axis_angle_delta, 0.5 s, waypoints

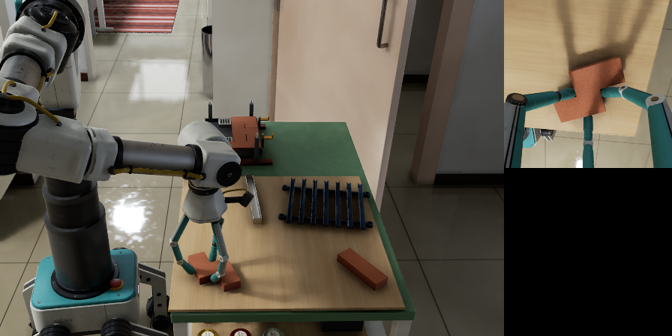R 328 -444 29, -1 1 -100, -52 -85 0, 43, tips 0 -27 200, 25 15 200, -24 14 200. Camera 264 -1342 840, 14 83 -53, 99 -16 2

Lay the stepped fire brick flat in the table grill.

position: 0.0 0.1 0.2; rotation: -0.70 -0.70 0.16 0.1; gripper: 2.5; thumb: 0.0 2.0 -0.7; index: -2.5 -1.6 -0.9; middle: 2.5 -1.5 -1.0
